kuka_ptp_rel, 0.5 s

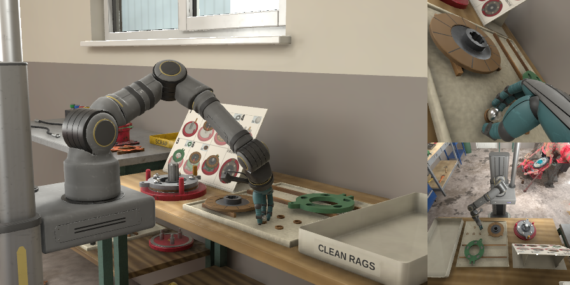R joints -11 61 -58 109 -75 -71 55, 456 -180 22, 0 0 -100, 90 43 0, 30, tips 13 18 105, 20 61 106, 6 61 106. Torso joints 570. Base. Camera -529 -1175 460, 63 76 -17, 77 -64 0

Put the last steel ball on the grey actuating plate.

GRIP(17.7)
SET_thumb({thumb_x -0.3, thumb_y 5.5, thumb_z -0.2})
SET_index({index_x 0.1, index_y -5.8, index_z -0.3})
SET_middle({middle_x 0.0, middle_y -6.2, middle_z -0.1})
